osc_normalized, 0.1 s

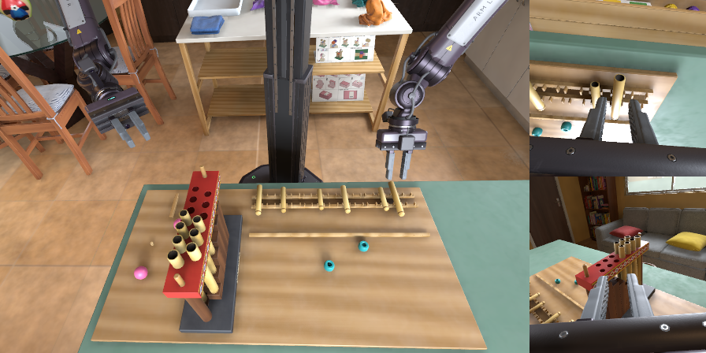R 528 -114 289, 49 85 -17, 86 -50 -1, 23. L 247 428 70, 47 17 -87, -35 94 0, 26. Base. Camera 831 310 662, -59 -28 -76, -37 93 -5

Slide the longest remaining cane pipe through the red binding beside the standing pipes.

[0.000, 0.000, 0.000, 0.000, 0.000, 0.000, 0.59, 0.003, -0.002, -0.060, 0.000, 0.000, 0.000, 0.52, 0.000, 0.000, 0.000]
